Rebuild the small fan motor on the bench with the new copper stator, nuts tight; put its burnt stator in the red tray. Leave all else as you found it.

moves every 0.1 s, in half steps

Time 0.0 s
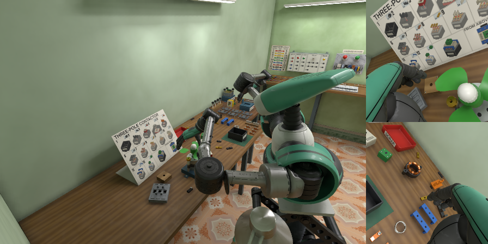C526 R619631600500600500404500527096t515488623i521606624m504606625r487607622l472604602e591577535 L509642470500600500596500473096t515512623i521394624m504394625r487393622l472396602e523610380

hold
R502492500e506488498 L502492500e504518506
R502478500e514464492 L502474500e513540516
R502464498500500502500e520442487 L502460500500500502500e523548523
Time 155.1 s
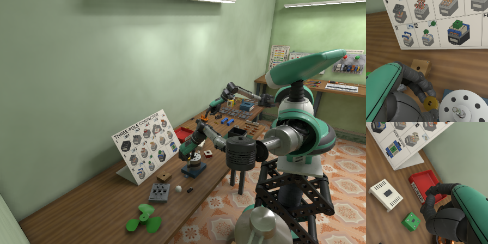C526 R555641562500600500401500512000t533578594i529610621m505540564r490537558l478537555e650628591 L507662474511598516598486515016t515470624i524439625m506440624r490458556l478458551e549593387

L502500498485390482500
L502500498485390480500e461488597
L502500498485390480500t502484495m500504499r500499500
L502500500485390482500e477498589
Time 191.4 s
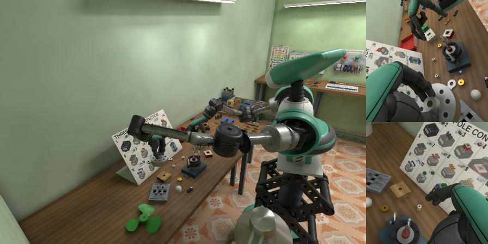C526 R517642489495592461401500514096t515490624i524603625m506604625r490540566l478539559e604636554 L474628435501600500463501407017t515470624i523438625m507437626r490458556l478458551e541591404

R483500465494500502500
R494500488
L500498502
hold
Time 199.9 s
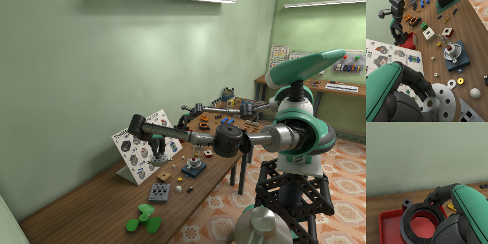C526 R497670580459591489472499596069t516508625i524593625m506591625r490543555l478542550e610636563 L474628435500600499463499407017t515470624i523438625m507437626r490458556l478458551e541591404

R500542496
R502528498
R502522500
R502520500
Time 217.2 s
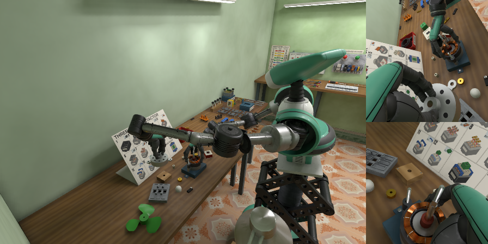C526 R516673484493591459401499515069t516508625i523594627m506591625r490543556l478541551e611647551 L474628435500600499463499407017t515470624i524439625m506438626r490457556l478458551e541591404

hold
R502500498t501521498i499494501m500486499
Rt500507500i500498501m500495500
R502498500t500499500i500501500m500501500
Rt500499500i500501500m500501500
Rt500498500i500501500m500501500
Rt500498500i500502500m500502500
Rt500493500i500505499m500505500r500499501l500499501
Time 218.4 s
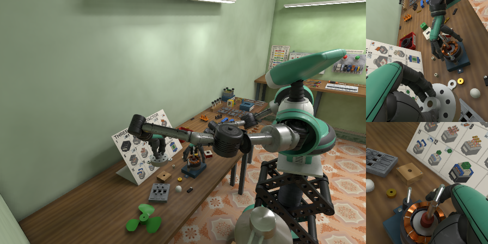C526 R516673484493591459401499515092t515495625i524604625m507599626r490542561l478540556e611647551 L474628435500600499463499407017t515470624i524439625m506438626r490457556l478458551e541591404

Ri500498501r500498504l501499504
Rt500501500i500497501r500499505l500500502 L502496500
R502498500i500496500r500500502l500500501
R502492500r500500502 L500496500
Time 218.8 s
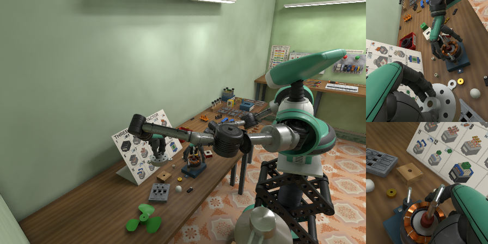C526 R516672484493591459401499515088t515496625i524599626m507598626r490540565l479539559e611647551 L474627435500600499463499407017t515470624i524439625m506438626r490457556l478458551e541591403

R500464500
R500432502e480472509 L502498504
R504404506 L519500521500492500500
R508394514502500500500 L535504541500482500500
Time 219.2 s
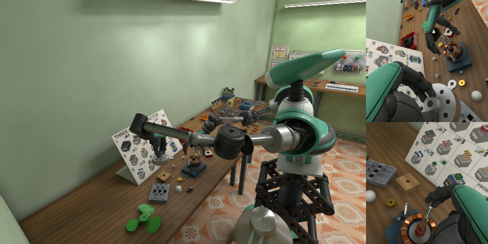C526 R516658485492591460401498515088t515495625i524598625m507598626r490540566l479539559e608643553 L476628438500600499466499406017t515470624i524439625m506438626r490457556l478458551e542591401

R521410539506500498500 L554506560502472500500i498510496m500511496
R536436571512500498500 L569508576502464500500e539508419
R549462596516500497500 L577510587502460500500e540504431
R556476608516498497500 L583512595502458500500e534504447
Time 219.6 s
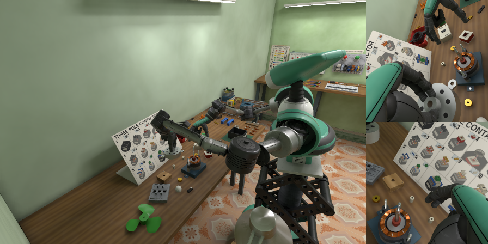C526 R524646500493594468401498515088t515495625i524598625m507598626r490540566l479539559e609638562 L489630454500600499490499400017t515470624i524439625m506438626r490457556l478458551e550593385

R558482612518498495500 L583510597502458500500e527500461
R558486614518498495500 L583512597504458500500
R558488612518498495500 L581514597504458500500
R558486614518498495500e570476564 L581512595502458500500
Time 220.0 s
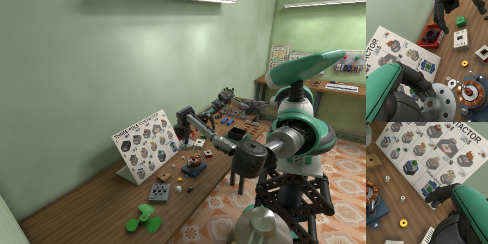C526 R534643521495597478401498513088t515495625i524598625m507598626r490540566l479539559e622635576 L504633471500600500517500401017t515470624i524439625m506438626r490457556l478458551e554593380

R558488614518498495500e574472559 L569520580502464500500
R558486614518498495500 L548526556502476500500
R558486612518498495500 L525524529502486498500
R556484610518500495500 L508512510
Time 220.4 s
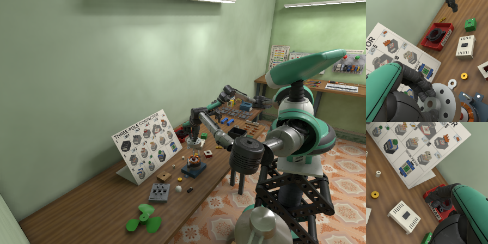C526 R548640548498600492401499512088t515495625i524598625m507598626r490540566l479539559e638630587 L515638484500600501536500407017t515470624i524439625m506438626r490457556l478458551e552592382

R549488596516500497500 L502502500
R541490577512500498500
R526494547508500498500
R511496520
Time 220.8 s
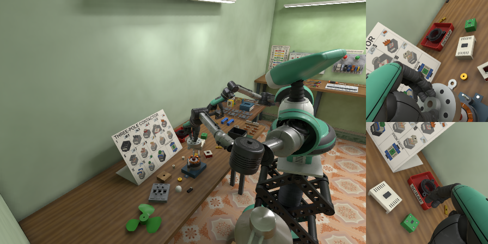C526 R555638562499600500401499512088t515495625i524598625m507598626r490540566l479539559e650625592 L515638484500600501536501407017t515470624i524439625m506438626r490457556l478458551e552592382

hold
hold
Lt503479493m499511495
hold
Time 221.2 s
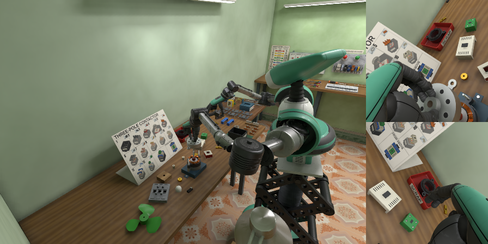C526 R555638562500600500401500512088t515495625i524598625m507598626r490540566l479539559e650625592 L515638484500600501536501407017t515470624i524439625m506438626r490457556l478458551e552592382

R500500500
R498502500
hold
R500500500
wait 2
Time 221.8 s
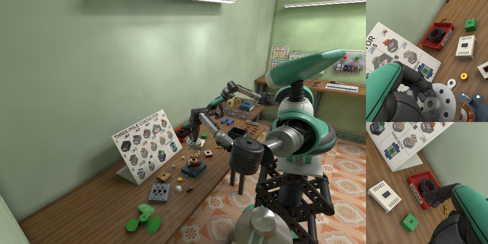C526 R555639562500600500401500512088t515495625i524598625m507598626r490540566l479539559e650625592 L515638484500600501536501407017t516470624i524439625m506438626r490457556l478458551e552592382

L500514500498500502500
L498528500
L498534500496502502500
L498530500496502502500
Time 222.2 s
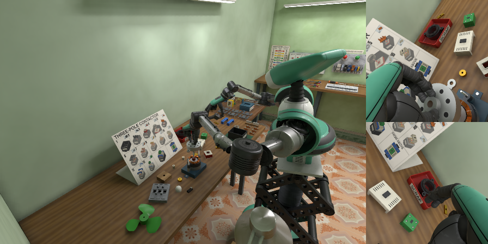C526 R555639562500600500401500512088t515495625i524598625m507598626r490540566l479539559e650625592 L515642484499600499535500406017t516470624i524439625m506438626r490457556l478458551e551593383

L500522500
L500518500
L500520500
L500526500
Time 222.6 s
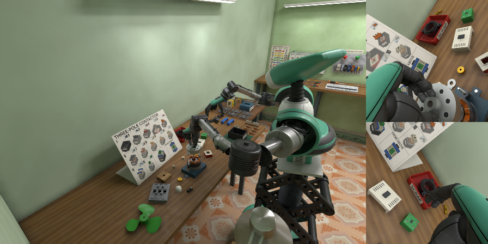C526 R555639562500600500401500512088t515495625i524598625m507598626r490540566l479539559e650625592 L514648484499600498535499406017t516470624i524439625m506438626r490457556l478458551e551594383

L500520500
hold
hold
hold
L502510498
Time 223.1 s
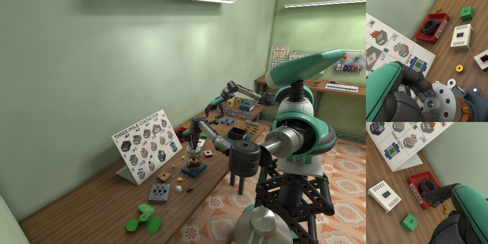C526 R555639562500600500401500512088t515495625i524598625m507598626r490540566l479539559e650625592 L514650484499600498535499406017t516470624i524439625m506438626r490457556l478458551e551595383

L502522498
L500528498t501479493
L500524500
L500514500
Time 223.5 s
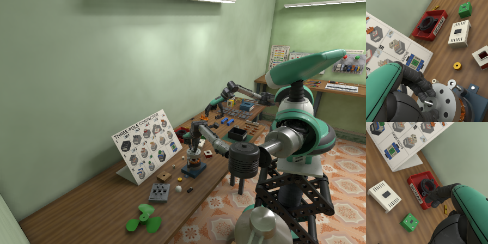C526 R555639562500600500401500512088t515495625i524598625m507598626r490540566l479539559e650625592 L515655484499600498535499406017t516470624i524439625m506438626r490457556l478458551e551597383

hold
hold
hold
L498518498
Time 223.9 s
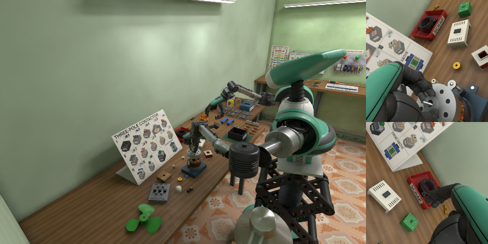C526 R555639562499600500401499512088t515495625i524598625m507598626r490540566l479539559e650625592 L515655484499600498535499406017t516470624i524439625m506438626r490457556l478458551e551597383

L498536498
L498544500e496504506
L500536500
L500522500
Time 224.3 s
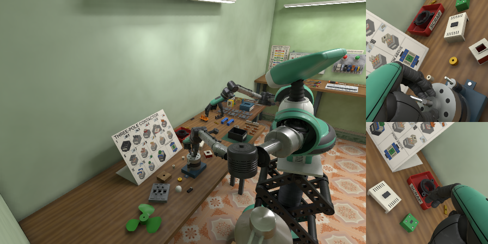C526 R555638562499600500401500512088t515495625i524598625m507598626r490540566l479539559e650625592 L514664484499600498535499406017t516470624i524439625m506438626r490457556l478458551e550598384

L502510500
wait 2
Lt500489497i499505498m500505498
Lt500499500i500500501m500500501
Lt500501500i500499500m500499500
Lt500501500i500498500m500498500
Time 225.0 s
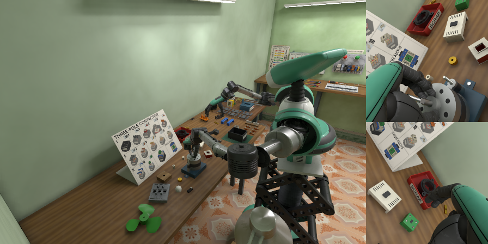C526 R555639562499600500401500512088t515495625i524598625m507598626r490540566l479539559e650625592 L514664484498600498535499406020t516472625i524438626m505437626r490457556l478458551e550598384

Lt500502499i500498499m500498499
Lt500502500i500497500m500498500
L500498500t500504500i500495500m500495500r500501504l501502502
Ll500501503
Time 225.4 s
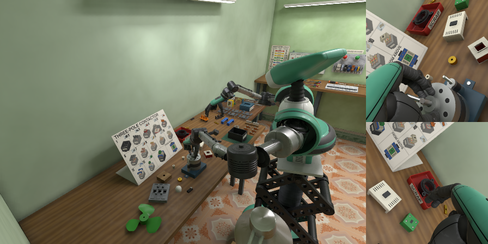C526 R555639562500600500401500512088t515495625i524598625m507598626r490540566l479539559e650625592 L514664484499600498535499406025t515474624i524434625m506434626r490458557l478458551e550598384

Lt500502500m501497500r500502507l501502506
Ll500500504
Lr500499503l500500502
L500498500r500500502l500500502
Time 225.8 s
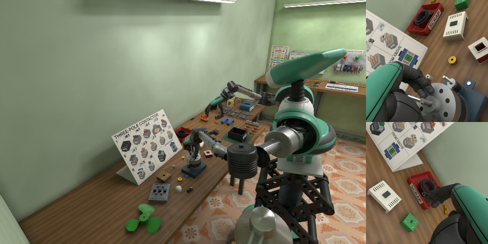C526 R555639562500600500401500512088t515495625i524598625m507598626r490540566l479539559e650625592 L514664484499600498535499406030t515476624i524431625m506431626r490459563l478460557e550598384

L500480500r500500502
L502450500
L500418502500504500500r500501501l501500501
L496396508500510500500
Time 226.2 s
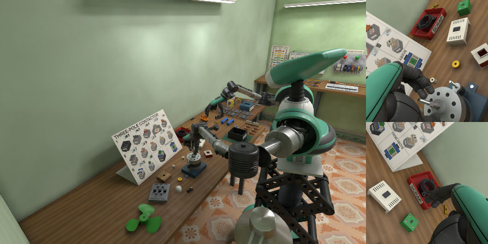C526 R555639562500600500401500512088t515495625i524598625m507598626r490540566l479539559e650625592 L514655484499600498534499406030t515476624i524431625m506431626r490459565l478460558e551596383

L483414529500532500500
L466462557498566498500l500501501
L453518576498588498500e440512618
L447558582502592498500e445532640
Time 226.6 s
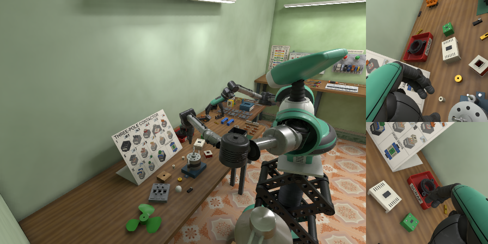C526 R555638562499600500401499512088t515495625i524598625m507598626r490540566l479539559e650625592 L508646494499600498494498400030t515476624i524431625m506431626r490460566l479461559e543595397

L453584574502584498500e461550645
L462592559504572500500e477556645
L470594547502558502500
L479580533502538502500
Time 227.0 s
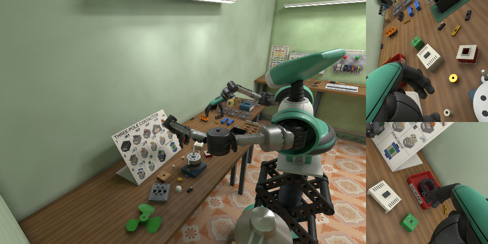C526 R555639562500600500401500512088t515495625i524598625m507598626r490540566l479539559e650625592 L501662506501600499448500414030t515476624i524431625m506431626r490460566l479461560e538606428

L487562518502522502500
L492532504500510502500
L496508500
L498498498
